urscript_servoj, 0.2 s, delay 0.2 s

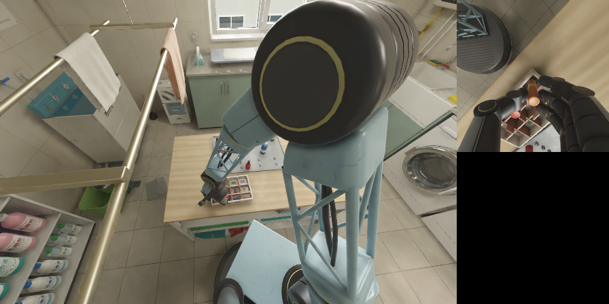R joints -59 28 12 135 -21 14 10, 219 447 94, 2 8 -100, 18 98 8, 17, tips 0 -20 176, 30 20 177, 0 20 178, -30 18 177. Torso joints 552. Base. Head 31 53. Camera 4 242 874, 51 31 -80, 51 -86 0
servoj([-1.0342, 0.4870, 0.2117, 2.3506, -0.3608, 0.2464, 0.1791])
rq_move(227)
set_thumb([0.000, -0.020, 0.176])
set_index([0.030, 0.020, 0.177])
set_middle([0.000, 0.020, 0.178])
set_ring([-0.030, 0.018, 0.177])
set_torso([0.552])
set_base([0.000, 0.000, 0.0000])
set_head([0.5394, 0.9297])

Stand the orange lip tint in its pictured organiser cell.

servoj([-1.0659, 0.5201, 0.1767, 2.3502, -0.3783, 0.2079, 0.1976])
rq_move(251)
set_thumb([0.000, -0.018, 0.175])
set_middle([0.000, 0.014, 0.176])
set_base([0.000, 0.000, 0.0004])
set_head([0.5368, 0.9295])
